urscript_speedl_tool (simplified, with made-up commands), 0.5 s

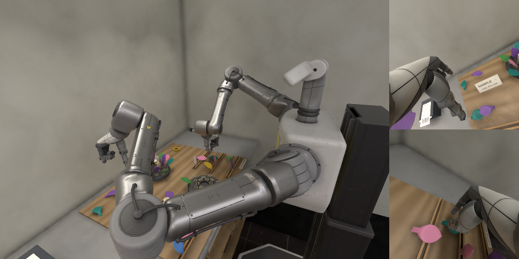R 77 569 1044, -3 100 8, 61 -5 79, 9, tips 16 32 134, 17 69 135, 6 47 80, -11 44 71. L -308 381 619, 0 100 0, 94 0 -35, 73, tips 9 10 133, 17 -111 135, 7 -47 80, -11 -43 71. Base. Camera 641, -1 38 92, 100 3 0

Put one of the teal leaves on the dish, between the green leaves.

right: speedl(in_tool([-0.002, -0.001, 0.033, 0.01, -0.01, 0.02]), a=5)
right: rq_move(233)
right: set_thumb([0.000, 0.000, 0.000])
right: set_index([0.000, 0.000, 0.000])
right: set_middle([0.000, 0.000, 0.000])
right: set_ring([0.000, 0.000, 0.000])
left: speedl(in_tool([-0.001, 0.000, 0.000, 0.00, 0.00, 0.00]), a=5)
left: rq_move(76)
left: set_thumb([0.000, 0.000, 0.000])
left: set_index([0.000, 0.000, 0.000])
left: set_middle([0.000, 0.000, 0.000])
left: set_ring([0.000, 0.000, 0.000])
set_base([0.000, 0.000, 0.000])
